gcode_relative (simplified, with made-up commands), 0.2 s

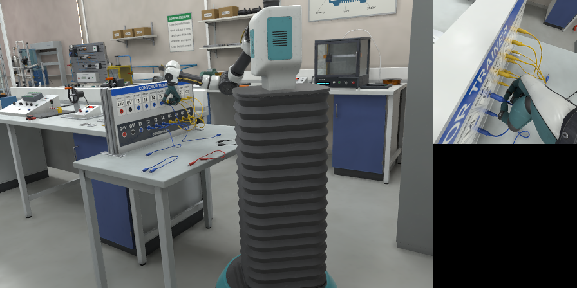R 470 -579 983, 55 4 -83, -58 -70 -42, 0, tips 18 37 106, 19 55 109, 7 44 74, -10 40 66, -21 39 60. Base. Camera 321 1454 1256, -6 -97 -25, -100 7 -6

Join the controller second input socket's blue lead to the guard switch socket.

G91 G1 X0.8 Y-1.0 Z0.6
M100 (thumb) 0.5 6.2 -3.4
M100 (index) 1.3 -5.9 -3.6
M100 (middle) 0.5 -0.1 -1.7
M100 (ring) 0.1 0.4 -2.1
M100 (little) -0.6 0.0 -1.4
